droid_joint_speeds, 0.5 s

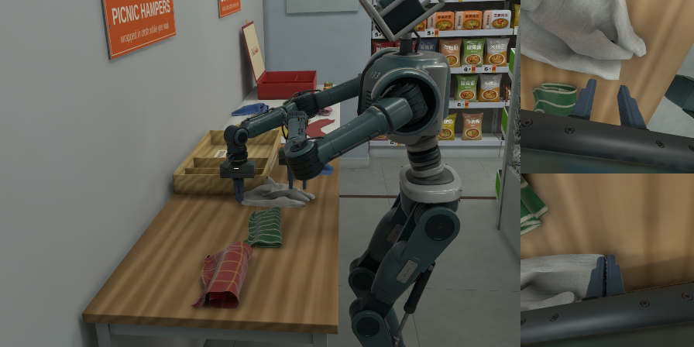R joints 71 -6 -82 44 71 -83 -40, 546 39 25, -1 1 -100, 100 -1 -1, 2. L joints 65 27 -81 115 69 -97 -5, 353 55 75, 0 0 -100, -100 1 0, 32. Torso joints 418. Base. Camera 226 1697 706, 14 -93 -34, -99 -13 -4

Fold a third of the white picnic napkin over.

[0.00, -0.01, 0.00, -0.03, 0.00, 0.01, -0.01, 1.00, -0.01, -0.01, -0.01, -0.01, -0.02, 0.01, 0.00, 0.71, 0.000, 0.000, 0.000, 0.000]
